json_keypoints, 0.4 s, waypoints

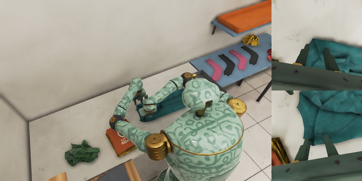R 426 140 858, 26 0 -97, -5 -100 -1, 37. L 557 141 858, 0 -1 -100, -5 -100 1, 38. Base. Camera -194 434 1914, 62 -23 -75, -42 -91 -6
{"right": {"points": [395.1, 140.0, 973.5, 427.6, 168.3, 857.9, 424.4, 111.3, 857.2]}, "left": {"points": [556.4, 142.0, 977.8, 555.4, 112.1, 858.0, 558.5, 170.3, 857.6]}, "base": [0.0, 0.0, 0.000]}

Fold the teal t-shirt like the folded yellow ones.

{"right": {"points": [387.9, 151.6, 937.4, 420.5, 175.0, 820.7, 417.3, 117.9, 822.4]}, "left": {"points": [555.3, 144.3, 940.4, 555.0, 109.2, 822.0, 558.0, 167.4, 819.1]}, "base": [0.0, 0.2, 0.000]}
